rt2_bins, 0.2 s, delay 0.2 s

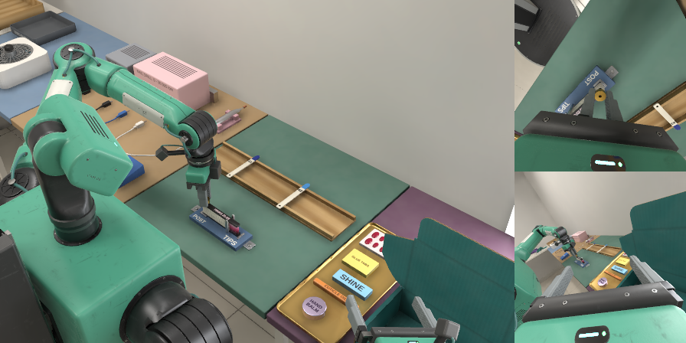R 342 -440 241, 60 79 -14, 76 -61 -22, 110. L 442 142 64, 0 -1 -100, 83 55 -1, 20. Base. Camera -228 -728 1030, 54 55 -63, 70 -72 -3

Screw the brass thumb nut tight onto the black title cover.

0 128 128 128 128 128 128 0 128 128 128 128 128 149 216 128 128 128
